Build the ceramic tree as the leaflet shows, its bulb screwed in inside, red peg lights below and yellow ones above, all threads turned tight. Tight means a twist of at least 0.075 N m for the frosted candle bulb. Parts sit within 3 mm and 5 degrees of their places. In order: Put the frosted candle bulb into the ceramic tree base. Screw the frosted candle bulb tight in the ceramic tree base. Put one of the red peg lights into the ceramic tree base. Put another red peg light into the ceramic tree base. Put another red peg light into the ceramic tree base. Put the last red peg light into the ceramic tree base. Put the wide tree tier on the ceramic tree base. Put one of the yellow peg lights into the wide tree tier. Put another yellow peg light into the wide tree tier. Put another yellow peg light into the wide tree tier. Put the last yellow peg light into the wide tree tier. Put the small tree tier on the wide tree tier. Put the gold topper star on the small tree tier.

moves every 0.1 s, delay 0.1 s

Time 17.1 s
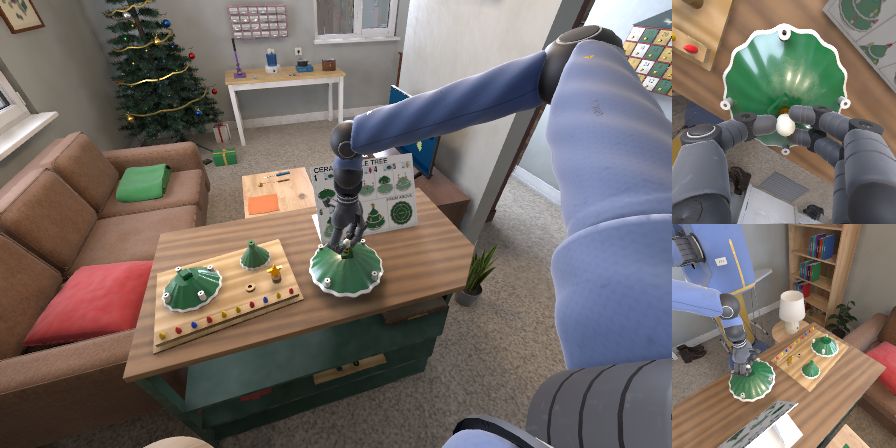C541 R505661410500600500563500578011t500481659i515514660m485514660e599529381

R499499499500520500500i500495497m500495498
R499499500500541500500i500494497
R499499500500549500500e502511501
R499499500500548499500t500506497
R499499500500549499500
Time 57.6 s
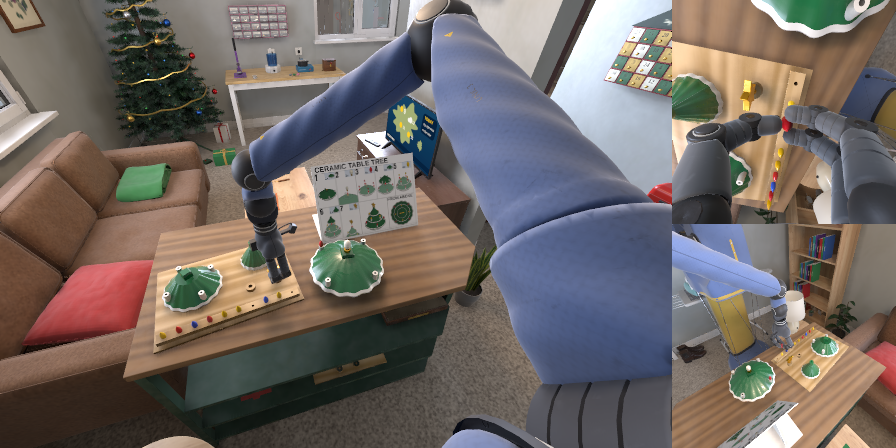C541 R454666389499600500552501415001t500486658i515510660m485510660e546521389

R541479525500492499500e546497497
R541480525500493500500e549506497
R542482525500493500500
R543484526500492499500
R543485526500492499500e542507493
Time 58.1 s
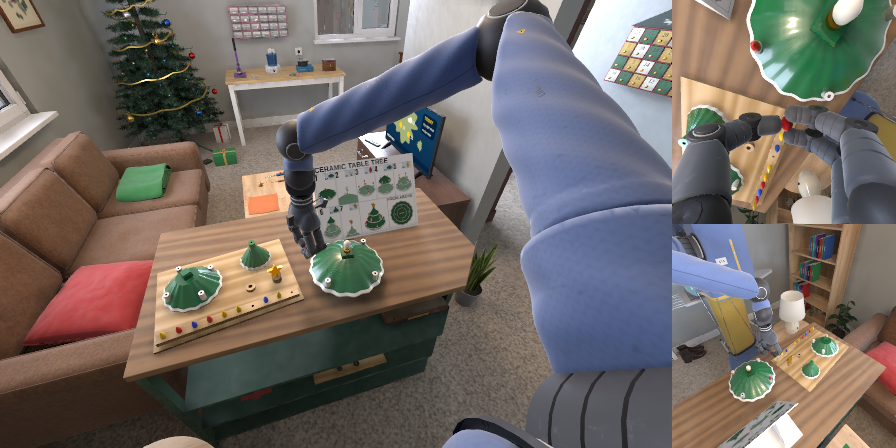C541 R474657402499600500563500422001t500486658i515510660m485510660e573519386

R544487527500492499500e543512493
R545490527500492499500e538506491
R543492527501492499500e532499490
R544496526501492499500e530500490
R542503526500493500500e529513493
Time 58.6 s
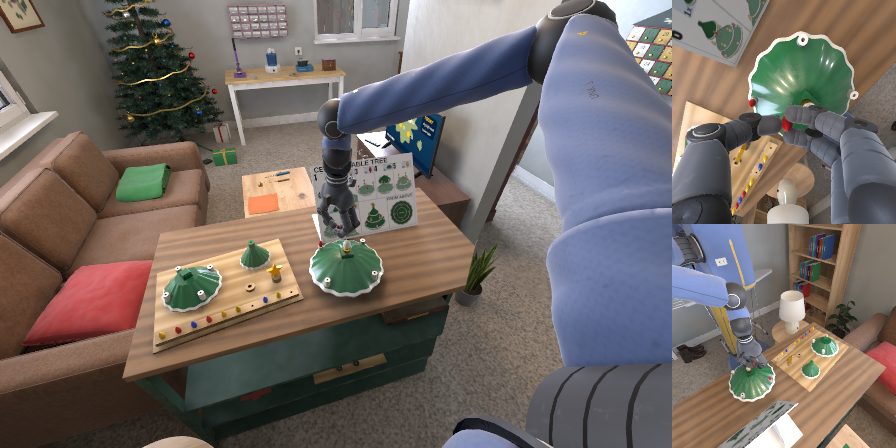C541 R500650418500600500575500434001t500486658i515510660m485510660e593520381

R538512523500493500500e526525496
R529522517501495499500
R518527510501497499500
R508524504
R502517500
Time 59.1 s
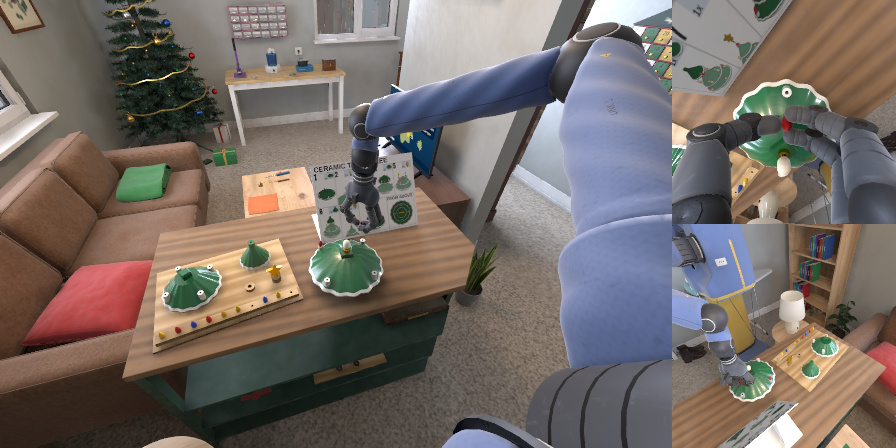C541 R518659429500600499582500443001t500486658i515510660m485510660e604528379

R499509498
hold
hold
R500498499
R500499500
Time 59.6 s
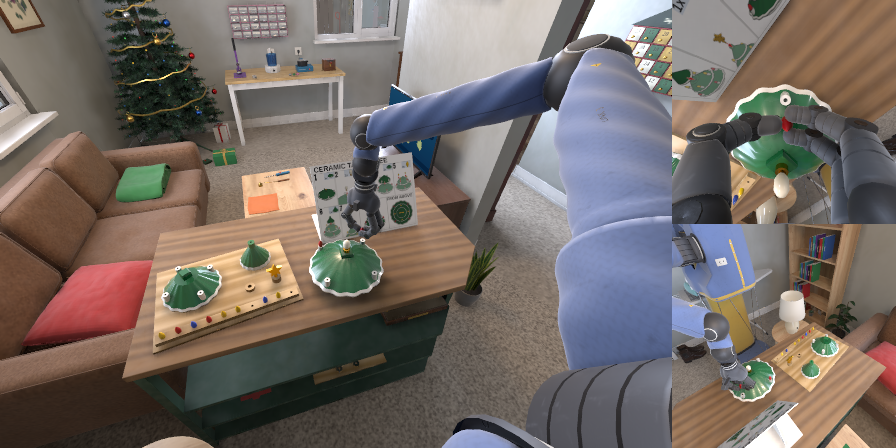C541 R519664430500600500582500443001t500486658i515510660m485510660e604531380

R501505503
R502512506e500515503
R503515506e503524503
R503514504e501521503
R501510501
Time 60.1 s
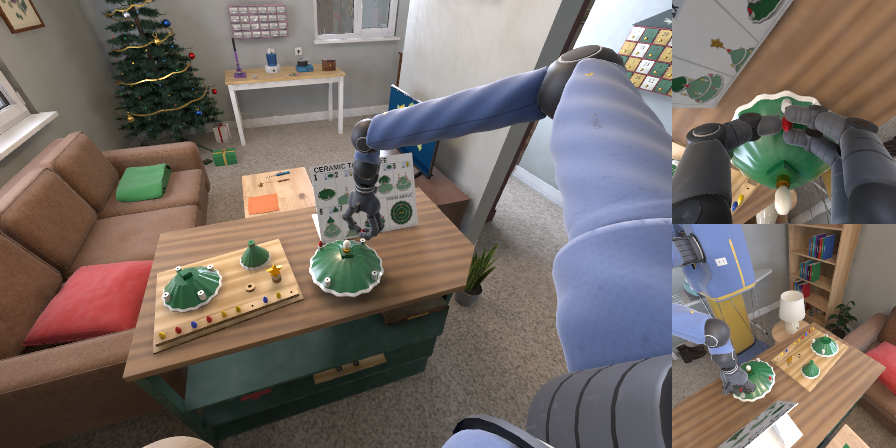C541 R520669432500600500582500443001t500486658i515510660m485510660e604537381

R499506500
R499505499
R499504498
R500502498
hold
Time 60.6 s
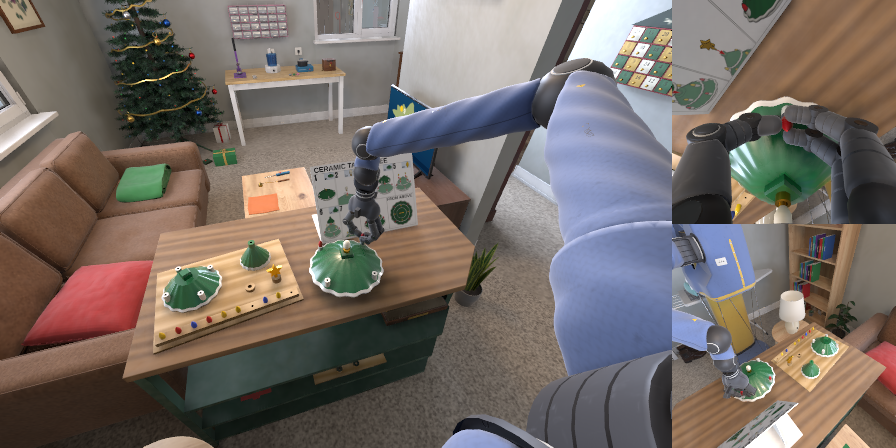C541 R520674433500600500582500443001t500486658i515510660m485510660e604540381

hold
hold
R499500499
R499502499
R499503499
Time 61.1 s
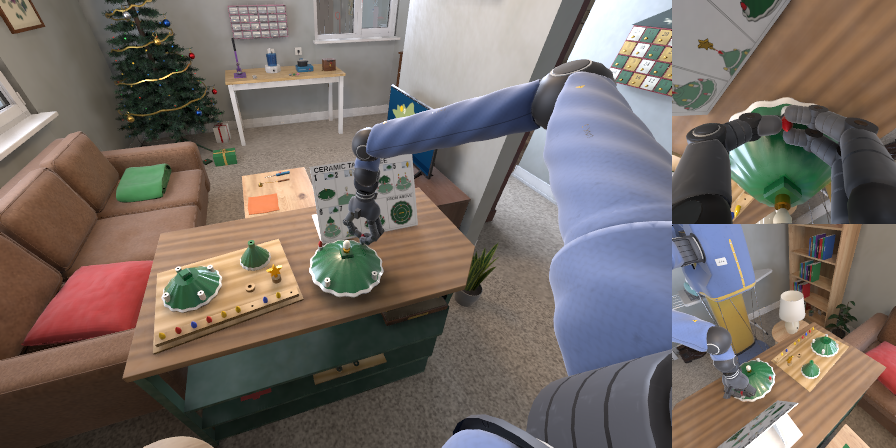C541 R520675433500600500582500443001t500486658i515510660m485510660e604540381

R499502499
R499501498
hold
Rt500500499i500500499m500500499
R500498499t500496500i500506500m500506500
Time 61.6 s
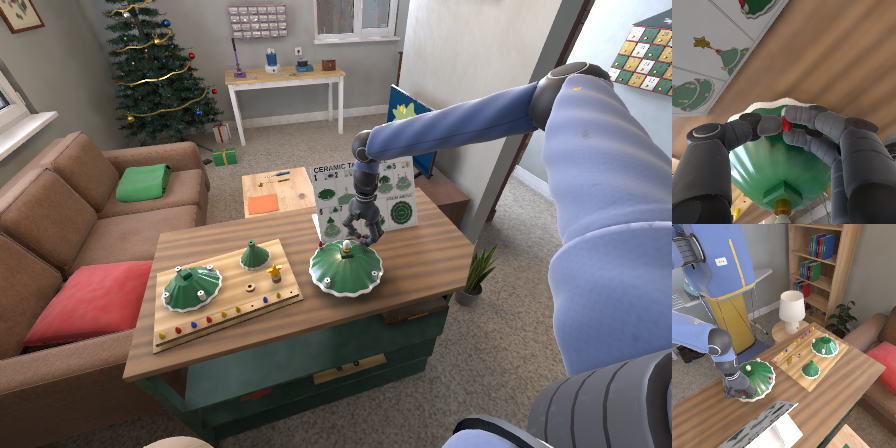C541 R520676433500600500582500443001t500487658i515510660m485510659e603541382

Rt500493501i500509501m500509501
Rt500493501i500509501m500509501
hold
Rt500498500
hold
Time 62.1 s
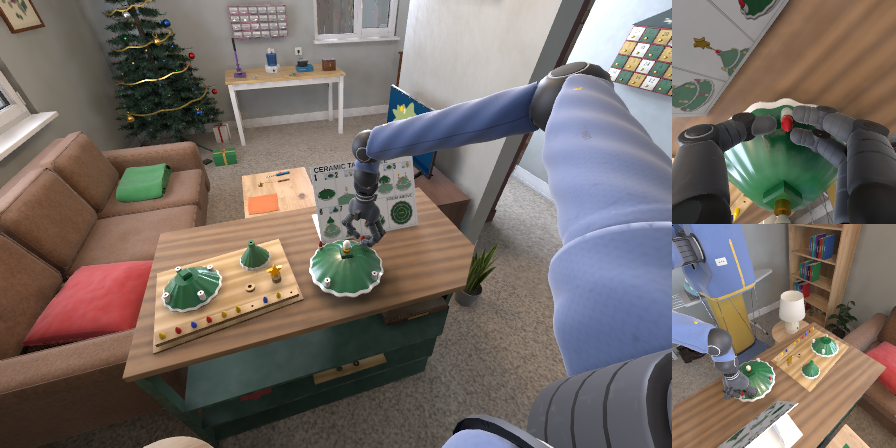C541 R520676433500600500582500443018t500479659i515520660m485520660e603541382

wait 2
R499492499
R499483499
R498474498
R496467496
R488462492500501500500e496484499
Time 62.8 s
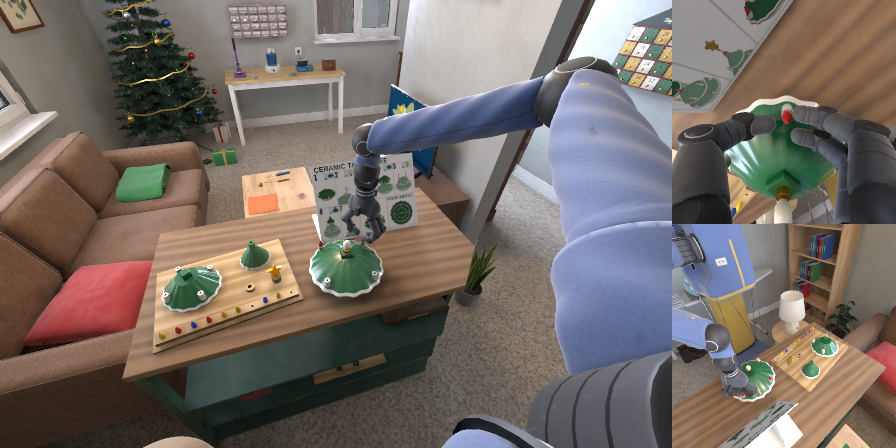C541 R520670433500600500582500443018t500479659i515520660m485520660e605539380

R478461486500503500500e490482501
R466467480500504499500e484485504
R459475475499505499500e475490508
R454483472499506500500e473493509
R454489471499506500500
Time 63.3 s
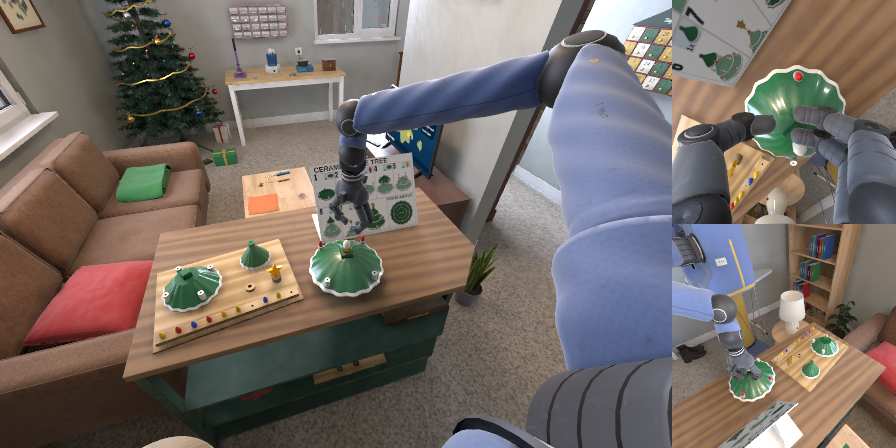C541 R506652425500600500578500438018t500479659i515520660m485520660e599529381

R454494471500506500500
R453497471500506500500
R453499471500506500500e463502510
R452502470499506500500e461503510
R452504470499506500500e460505509
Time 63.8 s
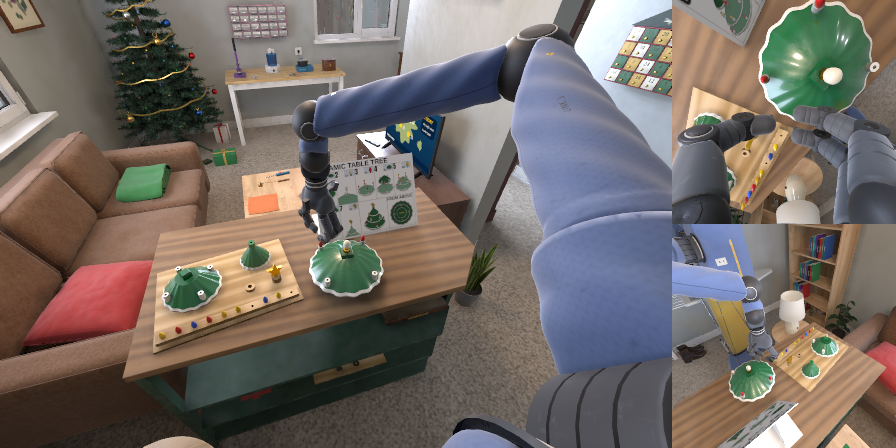C541 R482650410500600500571500429018t500479659i515520660m485520660e581528387

R453505471500506500500
R453506471500506501500
R453507471500506501500
R454509470500506500500e457511505
R454509471500506500500e456509503
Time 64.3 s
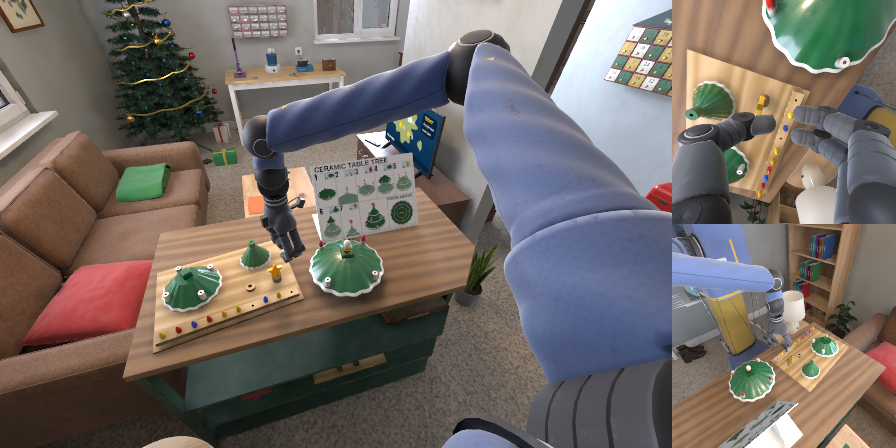C541 R457654394500600500562500422018t500479659i515520660m485520660e558531391

R454511471500506501500e455512501
R454512471500506501500e453515499
R454513471500506500500e453514498
R454514472501506500500e447500493
R455516472501506501500e449499491
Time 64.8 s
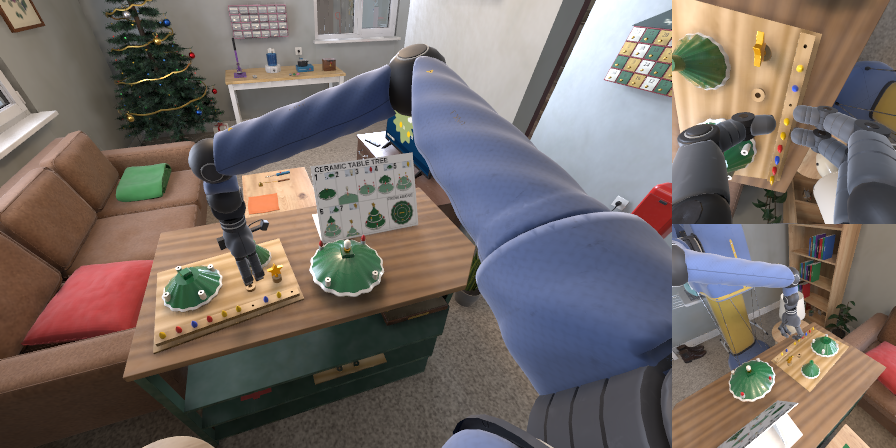C541 R432660380501600499553499415018t500479659i515520660m485520660e533537391

R456517472500506501500e453511491
R457519472500505501500
R459521475501505501500
R466522479500504501500
R475521484500503500500
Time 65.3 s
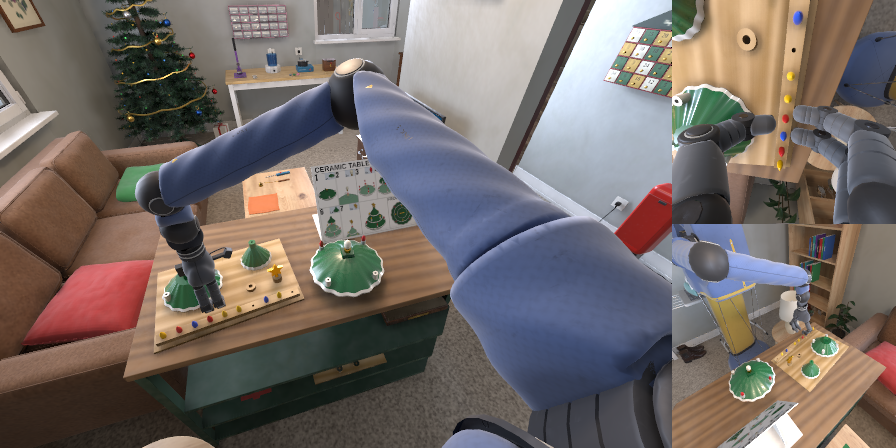C541 R409671366500600500543500410018t500479659i515520660m485520660e506542386

R487518491
R495515495501501501500
R500508499
R501502499
hold
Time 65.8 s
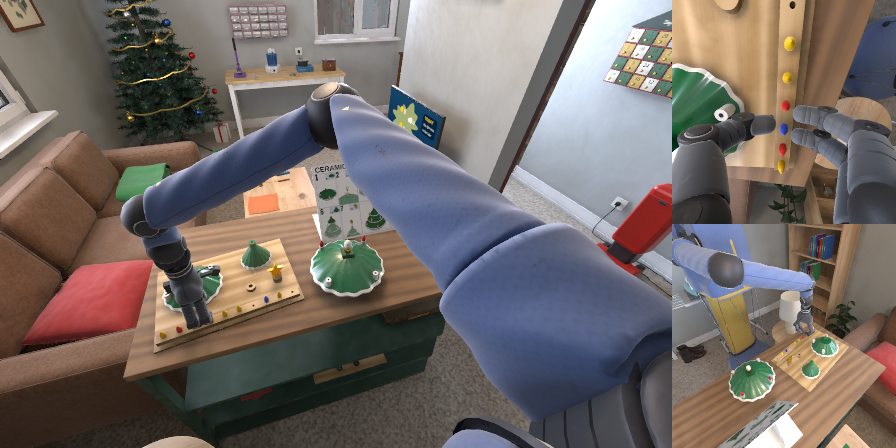C541 R403680361500600500540500408018t500479659i515520660m485520660e499550384

hold
R502508501
R504518502
R504521501e499512500
R502518500e498510500
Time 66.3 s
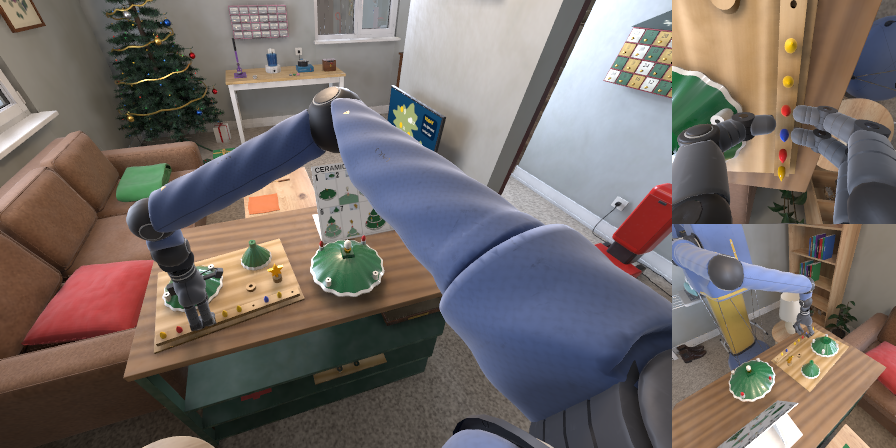C541 R403684362500600500540500408018t500479659i515520660m485520660e499553384

R500512499
R500508499
hold
hold
Rt500505500i500496500m500496500
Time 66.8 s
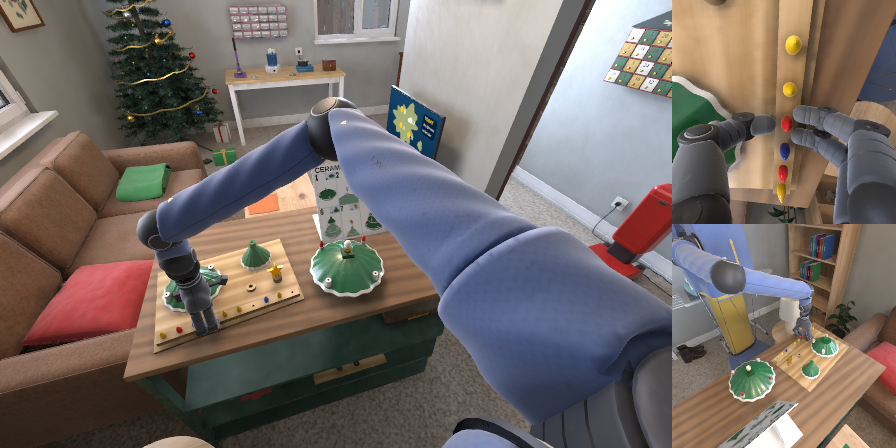C541 R404691362500600500540500408018t500479659i515520660m485520660e499556384

Rt500506500i500495500m500495500
Ri500495500m500495500
Rt500504500i500495500m500495500
Rt500503500i500495500m500495500
Rt500503500i500495500m500495500
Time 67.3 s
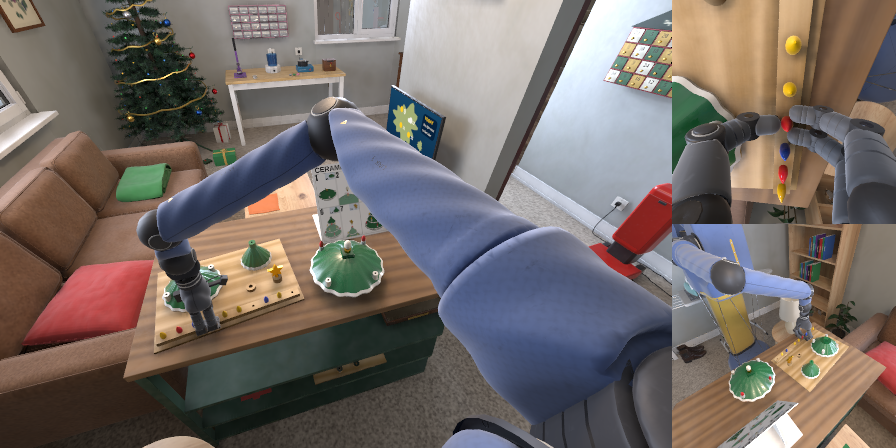C541 R404691362500600500540500408007t500485659i515515660m485515660e499556384

Rt500504500i500495500m500495500
Rt500499500i500495500m500494500
Rt500501499i500499499m500499499
Rt500502497i500498497m500498497
Rt500504497
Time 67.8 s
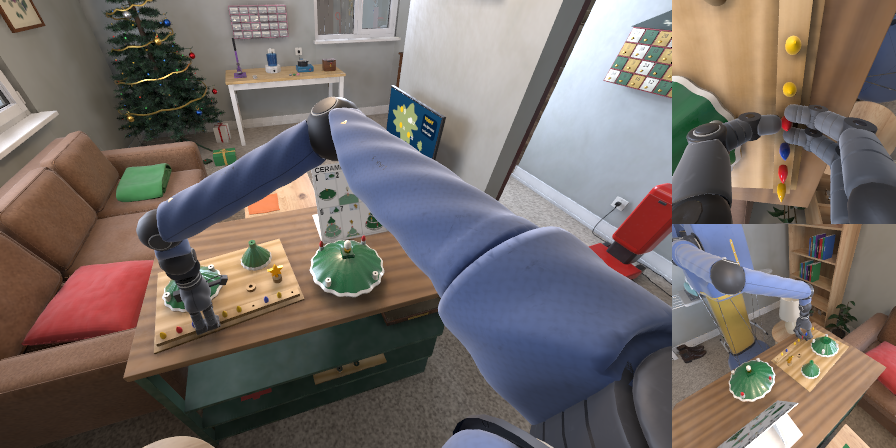C541 R404691362500600500540500408002t500485659i515510661m485510661e499556384

Rt500505498i500497498m500497498
hold
R499496498
R499492498
R500489499
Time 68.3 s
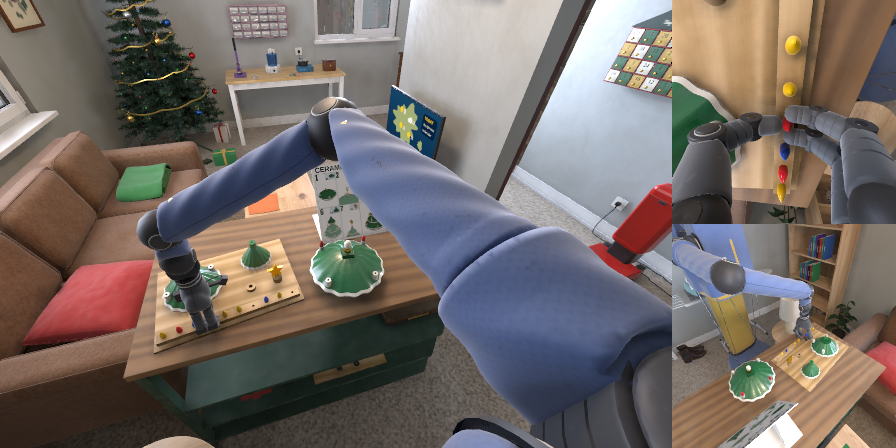C541 R404691362500600500540500408000t500487658i515510660m485510660e499556384

R500486499
R500484499
R499484499
R499490499
hold
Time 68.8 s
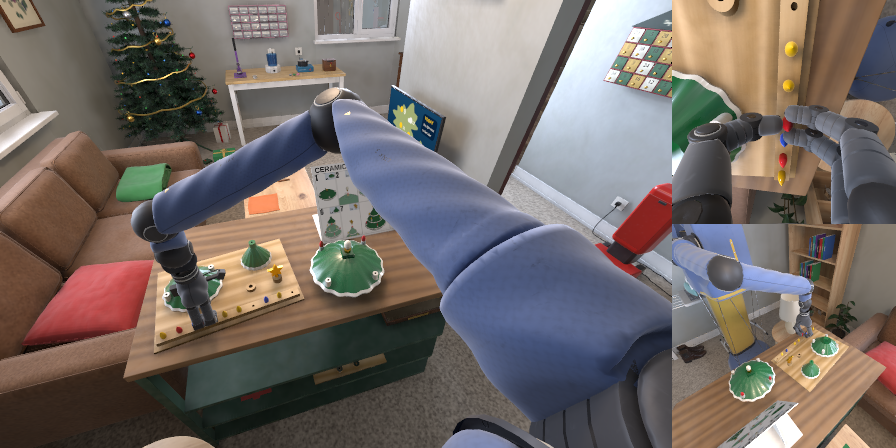C541 R404684362500600500540500408000t500487658i515510660m485510660e500552384

hold
hold
hold
R500499499
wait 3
R504490500500499500500
R511480502500498500500
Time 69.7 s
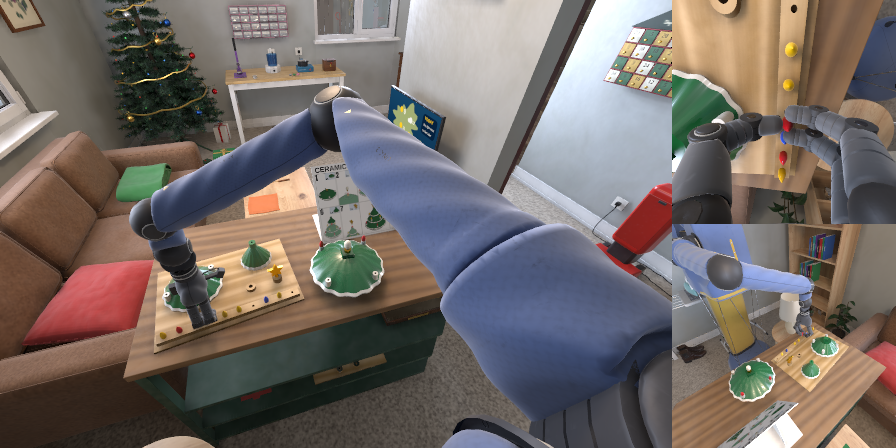C541 R404683362500600500540500408000t500487658i515510660m485510660e500551384

R524474506500496500500
R536474509500493500500
R544477512500492500500e542479510
R547480513499491499500e545479509
R549483513499490499500e548483508
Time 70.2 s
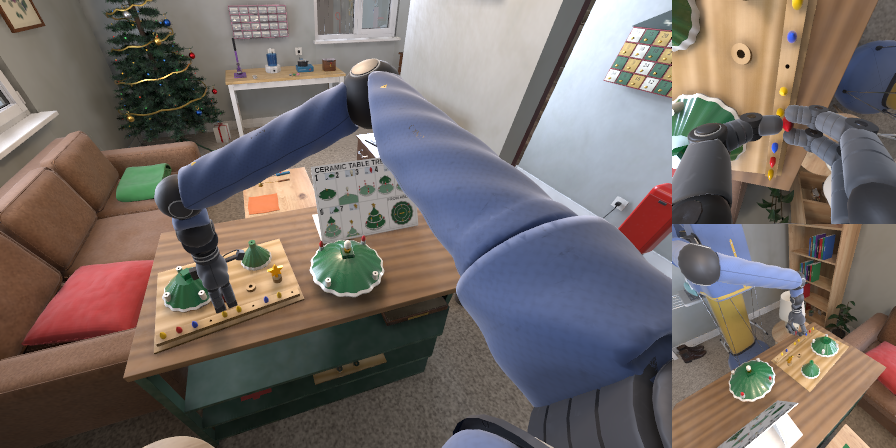C541 R421671367499600501550501413000t500487658i515510660m485510660e516541388

R550486513499491499500e549485506
R551487513500491499500
R551488513500490499500
R552489513500490499500
R551491513499491499500e552491499
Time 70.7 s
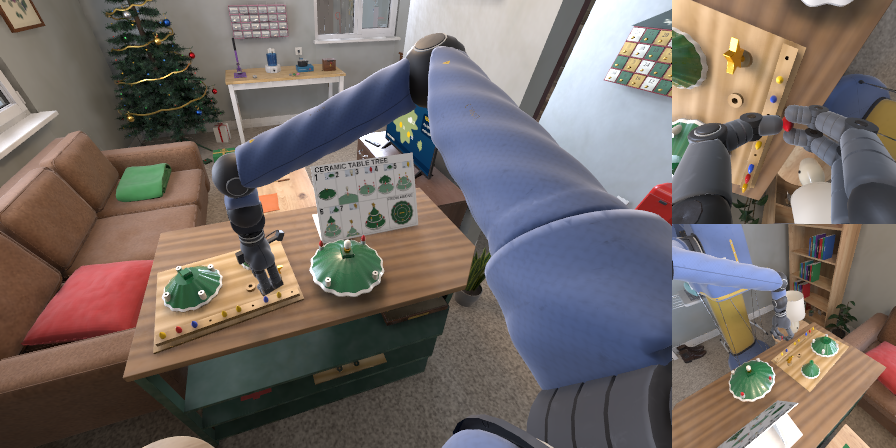C541 R449664375499600500565501424000t500487658i515510660m485510660e543532391

R552492514499491499500e554491497
R552492514500490499500e553494495
R551494513500490499500e552497493
R548496512500491500500e549498491
R541498511500493500500e541498491
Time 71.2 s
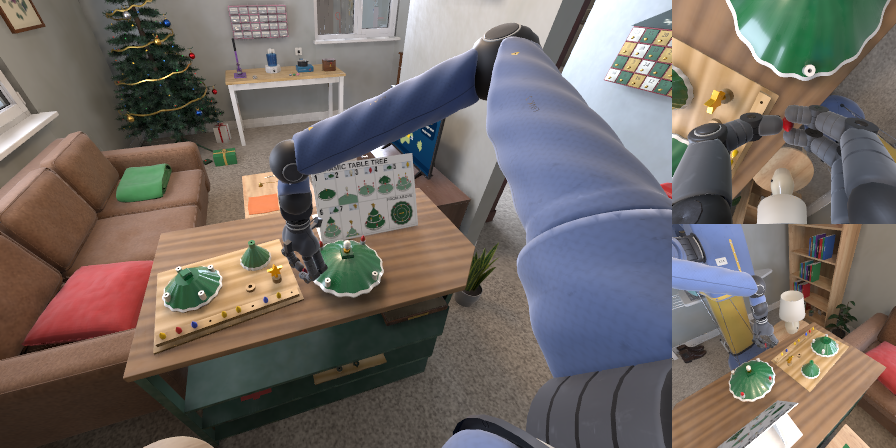C541 R477661383500600500578500437000t500487658i515510660m485510660e571528389

R531501508500494499500
R517506504
R507509501
R501507499
hold
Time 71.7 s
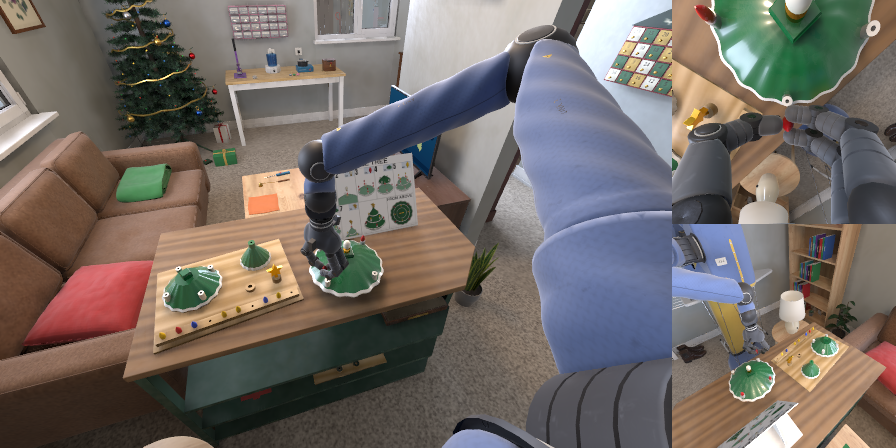C541 R488664387500600500582500443000t500487658i515510660m485510660e585529386

hold
hold
hold
R501506502
R502514505
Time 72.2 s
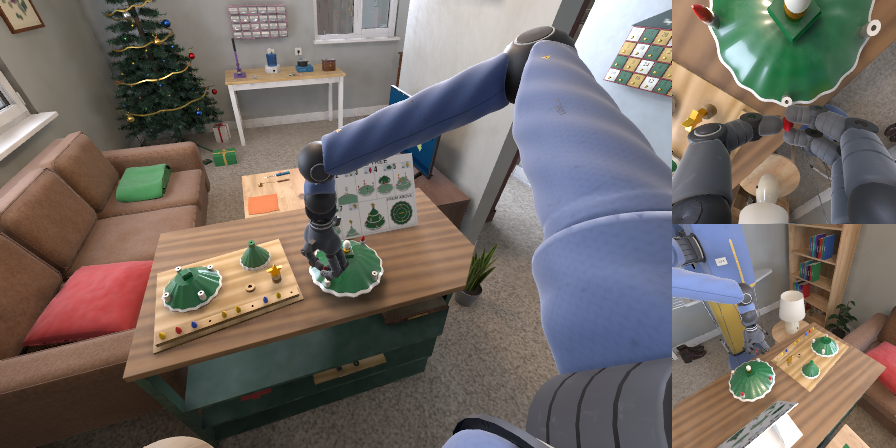C541 R488664387500600500582500442000t500487658i515510660m485510660e585529386

R502517504
R501515503
R501511501
R500507498
R499504498
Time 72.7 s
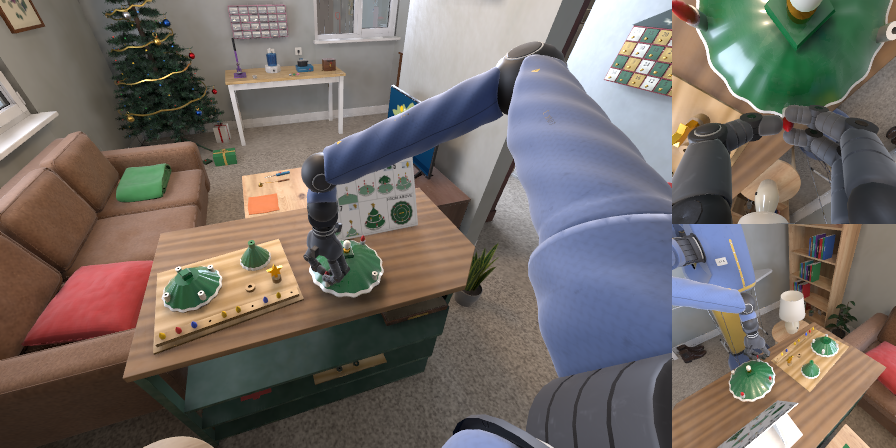C541 R489673389500600500582500442000t500487658i515510660m485510660e584535387

R499503499
R500502499
hold
hold
hold
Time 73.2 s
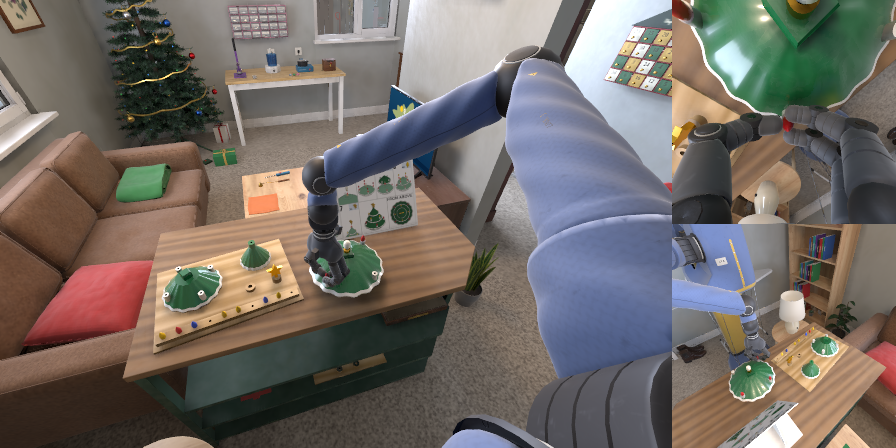C541 R489674389500600500582500442000t500487658i515510660m485510660e584536388

hold
R499500499
R499502499
R499503498e499503501
R499503498e500500500
Re500501500
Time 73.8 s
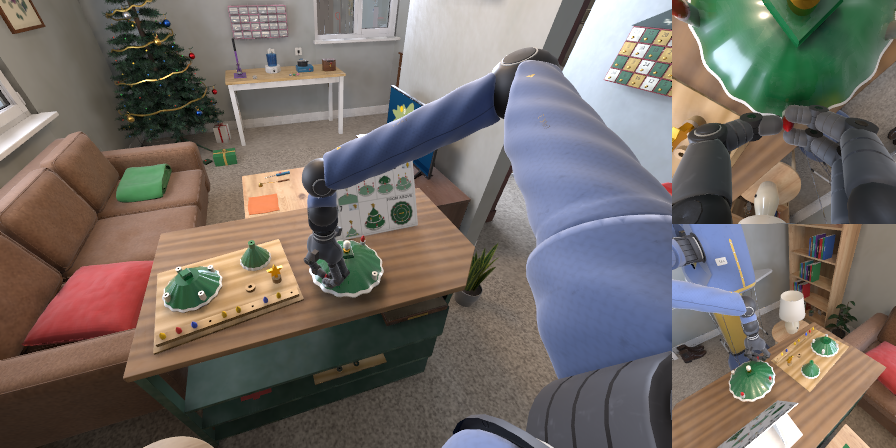C541 R489676389500600500582500442000t500487658i515510660m485510660e583537388

R500500499
Rt500500499i500500499m500501500
Rt500495500i500505500m500506500
Rt500491501i500509501m500509501
Rt500492501i500509501m500509501
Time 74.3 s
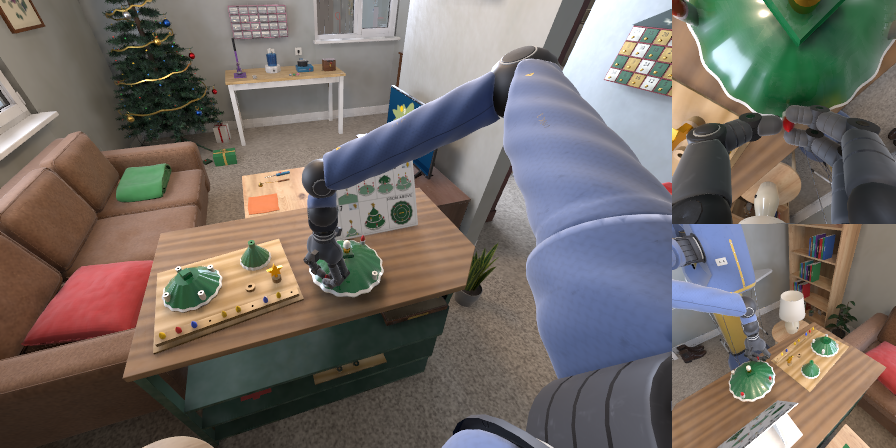C541 R489676389500600500582500442004t500485658i515512659m485512659e583536388

Rt500495500i500508500m500508500
Ri500503500m500504500
Rm500501500
Ri500499500m500499500
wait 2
R500492499
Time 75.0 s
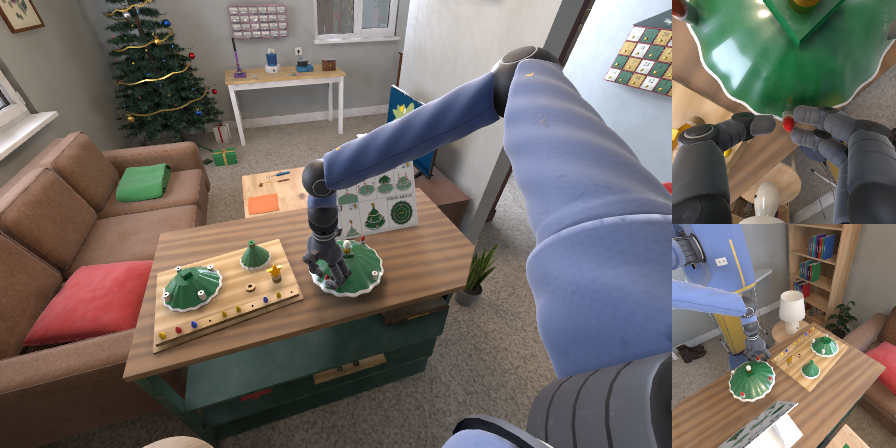C541 R489676389500600500582500442019t500479658i515520660m485520660e583536388

R500485499
R499480498
R496479497
R487481495500501500500
R477485492500503500500
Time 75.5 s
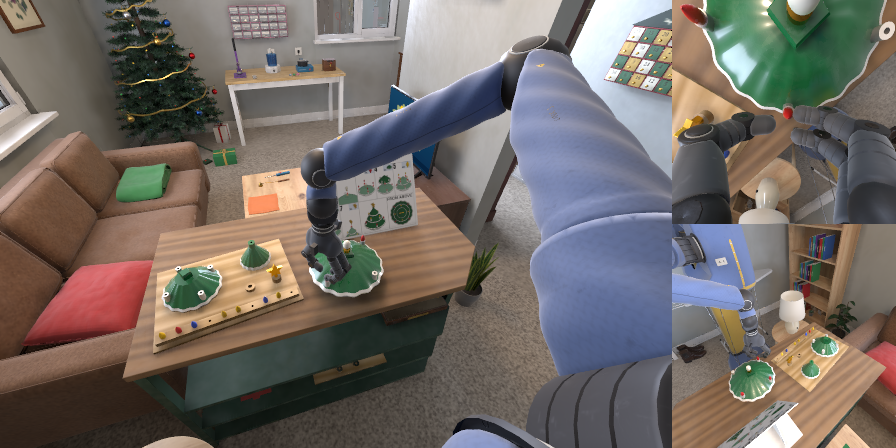C541 R489669389500600500582500442018t500479658i515520660m485520660e585533387

R464489488500505500500e467495506
R456492485500506500500e458495507
R451494483500507500500
R450496481500508500500
R451499481500507500500
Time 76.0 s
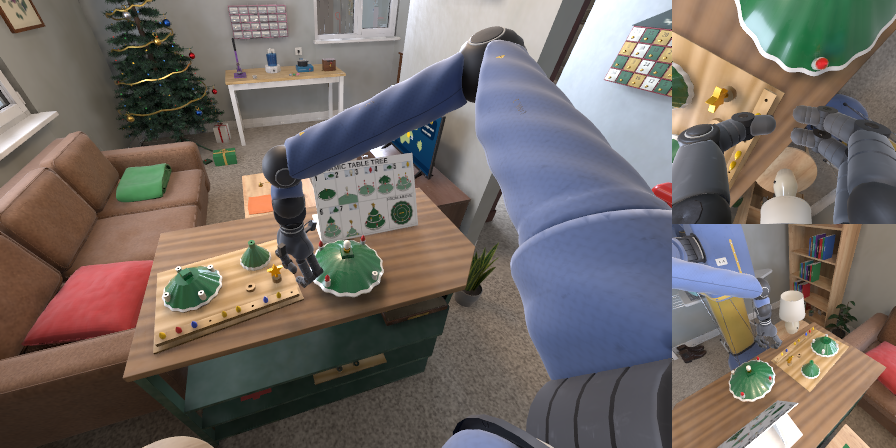C541 R467664381500600500575500434018t500479658i515520660m485520660e566530390

R450500482500507500500e451506503
R450500482500507500500e450506501
R449501482500507500500e450507499
R450503482501507500500
R450503482501507501500
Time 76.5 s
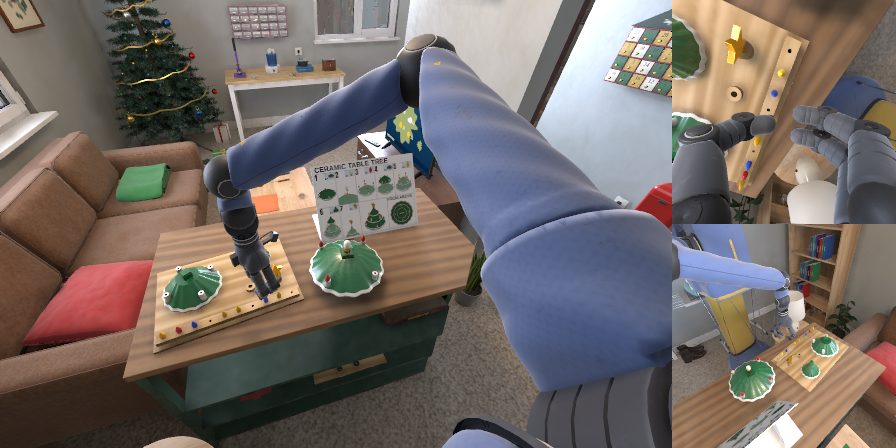C541 R440665372501600499565499424018t500479658i515520660m485520660e539532391

R450503482500507501500
R450504482500508501500
R451505482501508500500e452511490
R450506482501507500500e452510488
R450507482501507501500e453512486
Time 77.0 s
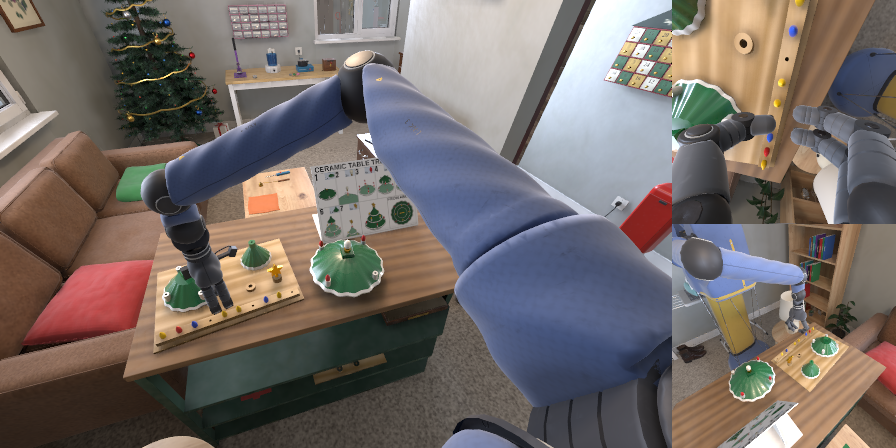C541 R414668363501600500554499416018t500479658i515520660m485520660e513538387

R451509482500507501500
R453510483500507501500
R455512484501506501500
R463514487501505501500
R473515490501504501500
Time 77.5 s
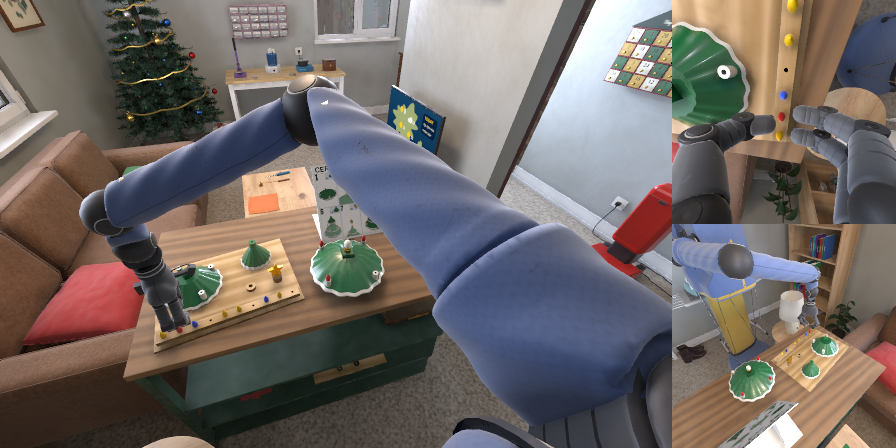C541 R389674354500600499543499410018t500479658i515520660m485520660e489546379

R486515494
R495513497
R500508499
hold
hold
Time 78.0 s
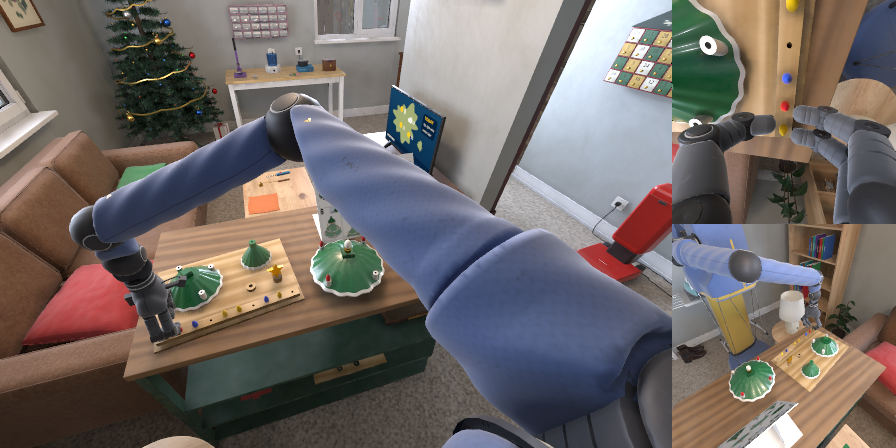C541 R384680353500600500541500409018t500479658i515520660m485520660e481552375

hold
R502508501
R504517503
R504520503e498512499
R502517501
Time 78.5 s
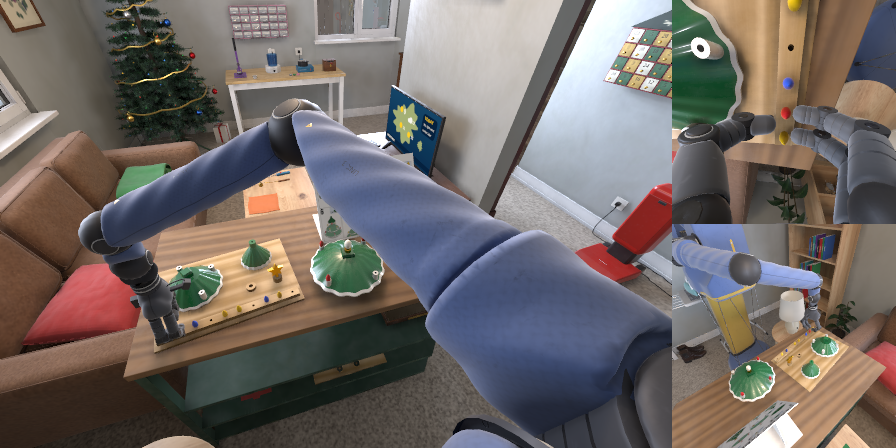C541 R385685354500600500541500409018t500479658i515520660m485520660e482555376

R500513498
R500510498
hold
R500500499
Rt500504500i500496500m500496500
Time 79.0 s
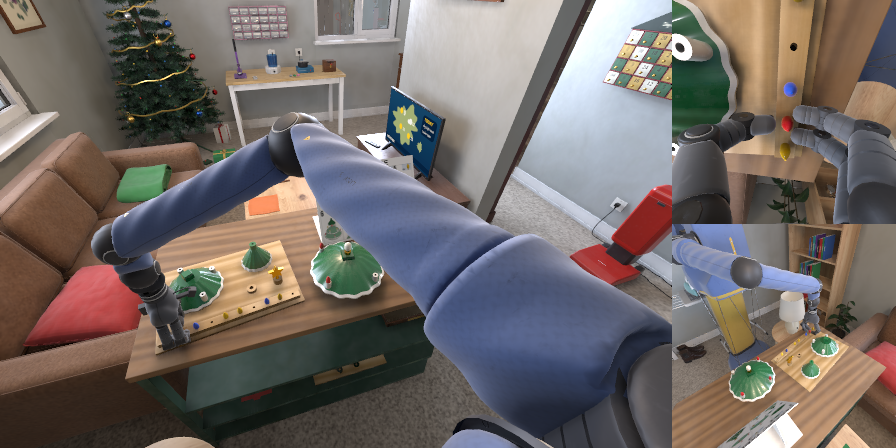C541 R385693354500600500541500409018t500479658i515520660m485520660e481560375

Rt500505500i500495500m500495500
Rm500495500
Rt500504500i500495500m500495500
Rt500503500i500495500m500495500
Rt500503500i500495500m500495500
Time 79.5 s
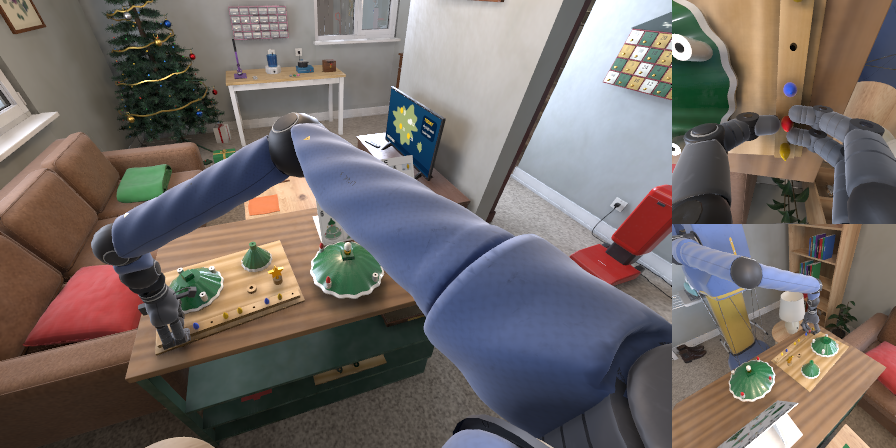C541 R385693354500600500541500409007t500484659i515514660m485514660e481561375

Rt500504500i500495500m500495500
Rt500499500i500495500m500495500
Rt500500499i500499499m500499499
Rt500502498i500499498m500499498
Ri500499498m500499498
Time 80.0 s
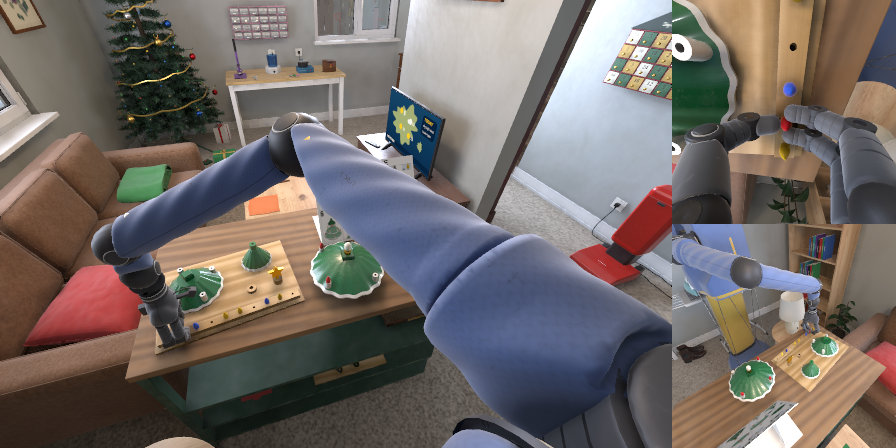C541 R385693354499600500541500409002t500485659i515509661m485509661e481560375

Rt500504498i500498499m500497499
R500498499m500497499
R500495499
R500492499
R500489499
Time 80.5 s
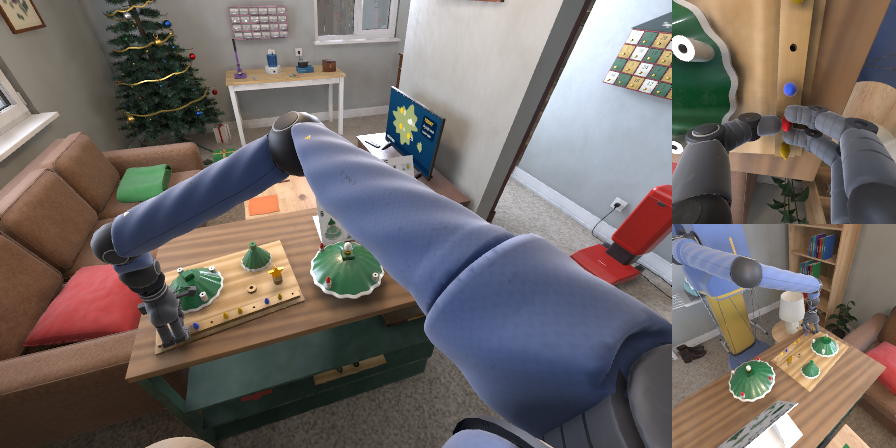C541 R385692354499600500541500409001t500486658i515510660m485509660e481560375

R500487499
R499485499
R499485499
R500489499
hold
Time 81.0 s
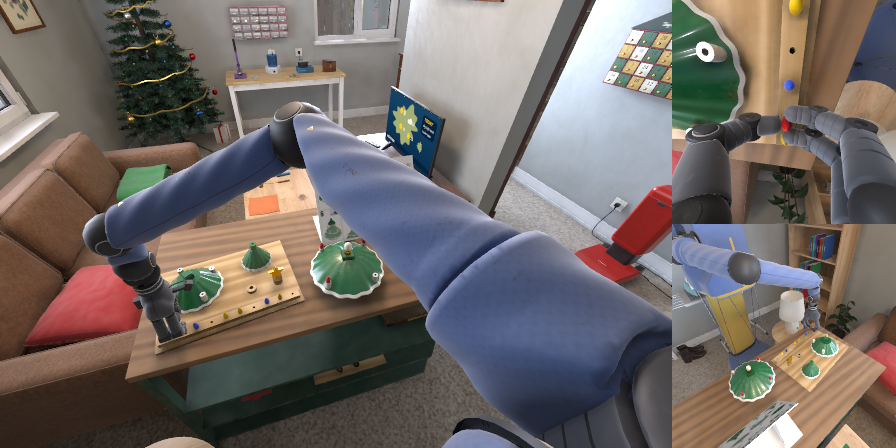C541 R385685354499600500541500409001t500486658i515510660m485509660e482556376

hold
hold
R505491500500502499500
R514483502500503499500
R527478507500505500500
R538479510500508500500
